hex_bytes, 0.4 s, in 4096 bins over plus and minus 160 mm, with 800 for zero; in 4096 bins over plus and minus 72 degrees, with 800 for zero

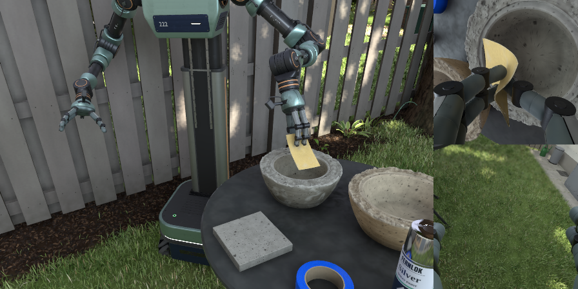R -524 471 1153, 24 37 -90, -89 -29 -36, 126, tips 0 -75 146, 12 74 147, -12 74 147. L 223 431 886, 13 87 -48, -24 50 83, 0, tips 0 4 145, 12 -7 147, -12 -8 148. Camera 1330, -2 44 90, 100 4 0

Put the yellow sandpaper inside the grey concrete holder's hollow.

80080080080080080000080080080080080080080080080080F9039B7800800800FFF800800800800800800800800800
